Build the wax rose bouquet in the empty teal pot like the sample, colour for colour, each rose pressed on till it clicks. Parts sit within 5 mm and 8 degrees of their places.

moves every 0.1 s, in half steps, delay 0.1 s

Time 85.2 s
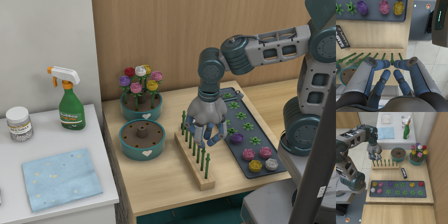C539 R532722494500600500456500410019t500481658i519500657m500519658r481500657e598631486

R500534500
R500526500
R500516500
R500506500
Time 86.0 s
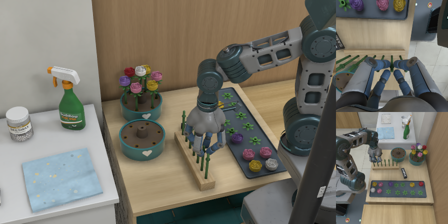C539 R532730493500600500456500410019t500481658i518500657m500519658r481500657e595631487

Rt500505500i495500500m500494500r505500500
Rt500505500i495500500m500494500r505500500
Rt500505500i495500500m500494500r505500500
Rt500506500i495500500m500494500r505500500
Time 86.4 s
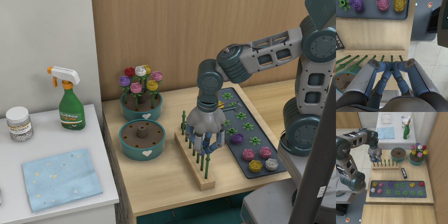C539 R532730493500600500456500410007t500487658i513500657m500513658r487500657e595631487

Rt500500499i500500499m500499499r505500500
Rt500504497i495500497m500494496r504500497
Rt500507496i490500495m500489494r508500495
Rt500506497i492500496m500491495r506500496
hold
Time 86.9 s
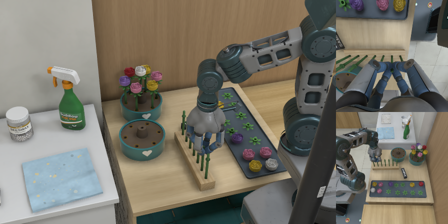C539 R532730493500600500456500410004t500489658i512500657m500511658r489500657e595631487

hold
R500488500m500491496
R500474500
R500462500r507500496
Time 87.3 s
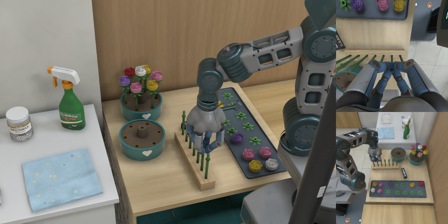C539 R531728493500600500456500410003t500489658i512500657m500511658r489500657e595631487

R494454501t500506497
R467452509i492500496m500490495
R438454520
R416458530t500507497i491500496m500489494r508500496
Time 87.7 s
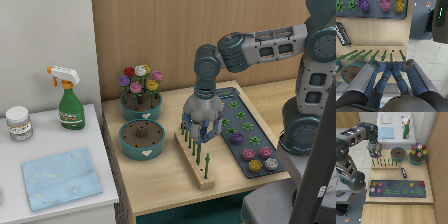C539 R527718495500600500456500410003t500489658i512500657m500511658r489500657e596631486

R411462538i491500495
R409466547
R410470552r509500495
R411472558
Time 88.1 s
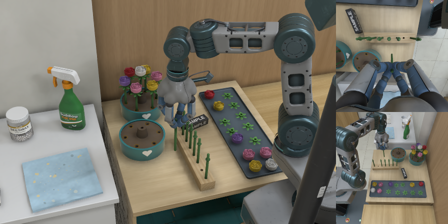C539 R508710503500600499456500410003t500489658i511500657m500511658r489500657e579632488

R415476563
R419482568
R421488572
R426496575
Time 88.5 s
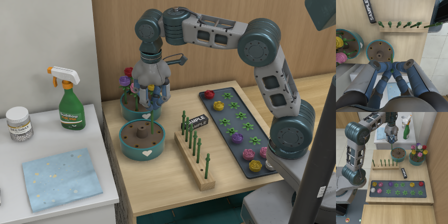C539 R490705517501600499456500410003t500489658i511500657m500511658r489500657e560639493

R430504578
R439524577e418560531
R449542574e425560521
R467548552e451544515
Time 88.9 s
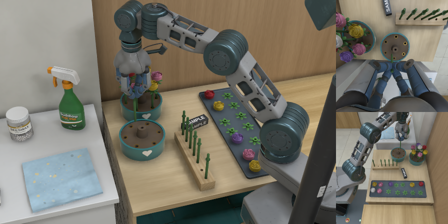C539 R476708534501600500456500410003t500489658i511500657m500511658r489500657e541651500

R484548527
R496530512
hold
hold
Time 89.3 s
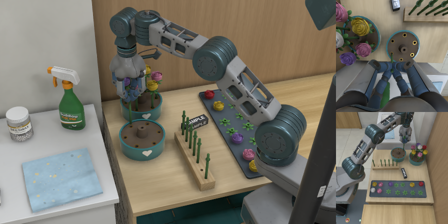C539 R473716539500600500456500410003t500489658i511500657m500511658r489500657e535657503

hold
hold
hold
R501502498
R503504499
